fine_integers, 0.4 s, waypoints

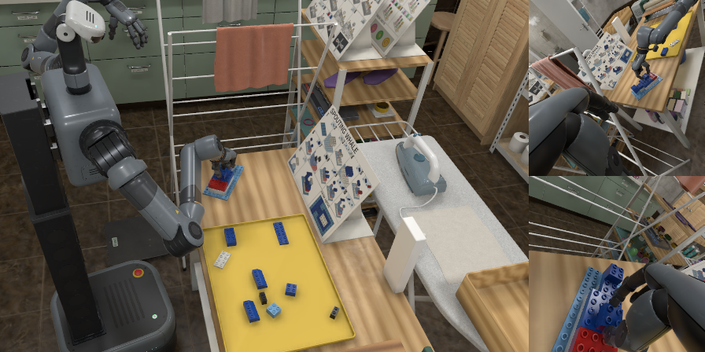R 471 -33 878, 0 0 -100, 83 56 0, 13, tips 16 27 123, 25 68 124, 6 45 64, -14 42 56. L 280 411 1204, 0 0 -100, -66 75 0, 96, tips 17 13 122, 29 -106 123, 6 -107 125, -18 -107 121. Base. Camera -72 -1281 2129, 37 63 -68, 89 -44 7
47149,-3326,87778,-14749,-27732,-81,1314,1595,2674,12329,2542,6786,12446,560,4490,6356,-1351,4230,5634,27996,41050,120405,-11086,29353,-31,9600,1695,1271,12194,2906,-10602,12347,560,-10694,12458,-1799,-10700,12100,0,0,0

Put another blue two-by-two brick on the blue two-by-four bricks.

47074,-3341,87059,-14780,-27707,-88,0,2007,4489,11819,2446,4927,11854,560,4495,6352,-1338,4215,5652,27957,41043,120457,-11086,29351,-29,9600,1695,1268,12195,2906,-10599,12349,560,-10691,12459,-1799,-10700,12100,0,-13,3
